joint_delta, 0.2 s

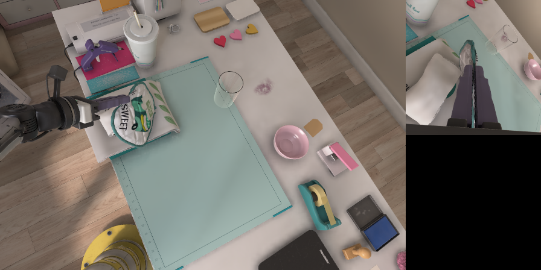R joints -23 5 32 98 97 -44 87, 508 40 216, 68 -46 -57, -18 -86 47, 3. Camera 248 -164 828, 35 -2 -93, 27 -95 13

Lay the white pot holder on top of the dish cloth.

R465544514467498481539497
